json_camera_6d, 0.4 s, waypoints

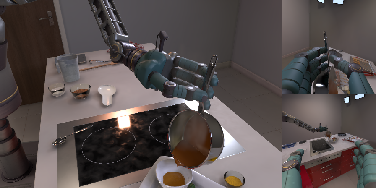R -835 -34 669, 99 11 -3, -8 56 -83, 202, tips 0 -119 232, 37 116 235, 0 116 235, -37 116 235. L 166 -2 653, 66 42 -62, -74 23 -64, 0, tips 0 15 230, 37 -17 234, 0 -14 234, -37 -15 233. Camera 633, -6 -87 -49
{"right": {"position": [-0.835, -0.034, 0.669], "rotation": [0.073, -0.825, -0.561, -0.080, 0.556, -0.828], "gripper": 0.202, "thumb": [0.000, -0.119, 0.232], "index": [0.037, 0.116, 0.235], "middle": [0.000, 0.116, 0.235], "ring": [-0.037, 0.116, 0.235]}, "left": {"position": [0.166, -0.002, 0.653], "rotation": [0.128, -0.879, -0.460, -0.736, 0.227, -0.638], "gripper": 0.000, "thumb": [0.000, 0.015, 0.230], "index": [0.037, -0.017, 0.234], "middle": [0.000, -0.014, 0.234], "ring": [-0.037, -0.015, 0.233]}}

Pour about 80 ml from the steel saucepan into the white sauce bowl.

{"right": {"position": [-0.836, -0.034, 0.669], "rotation": [0.071, -0.825, -0.560, -0.080, 0.555, -0.828], "gripper": 0.202, "thumb": [0.000, -0.119, 0.232], "index": [0.037, 0.116, 0.235], "middle": [0.000, 0.116, 0.235], "ring": [-0.037, 0.116, 0.235]}, "left": {"position": [0.155, 0.000, 0.647], "rotation": [0.073, -0.870, -0.488, -0.740, 0.281, -0.611], "gripper": 0.000, "thumb": [0.000, -0.004, 0.221], "index": [0.037, -0.008, 0.231], "middle": [0.000, -0.002, 0.229], "ring": [-0.037, 0.002, 0.225]}}
